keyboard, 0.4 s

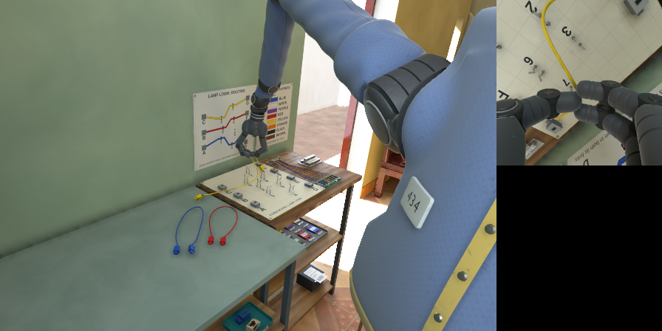R 30 556 1402, -13 99 11, -99 -14 7, 0, tips 0 -9 159, 15 6 160, -15 5 161. Base. Camera 684, 2 40 92, 100 -5 0

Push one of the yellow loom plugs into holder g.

> a11 f27 s18 k1 q3 l1
